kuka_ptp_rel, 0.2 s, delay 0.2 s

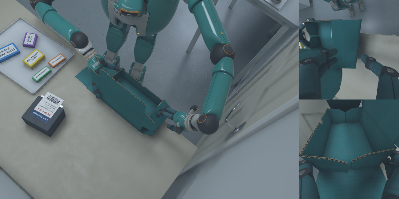R joints 47 38 -49 111 53 -40 87, 449 64 885, 33 81 -49, 93 -37 2, 126, tips 0 -84 139, 12 87 137, -12 83 141. L joints 78 60 -55 47 115 -99 -103, 548 336 960, -17 -52 -84, 27 79 -55, 52, tips 0 35 145, 12 -34 146, -12 -34 147. Torso joints 472. Base. Camera 992 248 1963, -45 0 -89, -34 93 17

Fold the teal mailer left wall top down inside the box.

R: PTP_REL {A1 0.01, A2 0.03, A3 -0.01, A4 -0.06, A5 0.10, A6 0.06, A7 -0.07}
R: SET_thumb({thumb_x 0.0, thumb_y -0.5, thumb_z -1.2})
R: SET_index({index_x 0.0, index_y 1.2, index_z 0.4})
R: SET_middle({middle_x 0.0, middle_y -1.0, middle_z -1.0})
L: PTP_REL {A1 -2.04, A2 -0.22, A3 1.15, A4 2.69, A5 1.34, A6 1.40, A7 1.46}
L: GRIP(52.5)
